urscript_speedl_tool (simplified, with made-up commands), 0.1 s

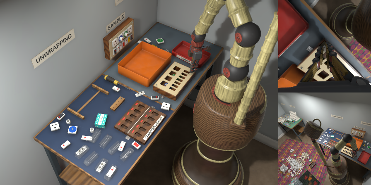R 353 1410 1456, 0 100 0, 23 0 -97, 7. Base. Camera 1474, 0 75 66, 100 0 0

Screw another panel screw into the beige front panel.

speedl(in_tool([0.004, -0.012, 0.000, 0.03, 0.03, 2.15]), a=5)
rq_move(255)
set_base([0.000, 0.000, 0.00])
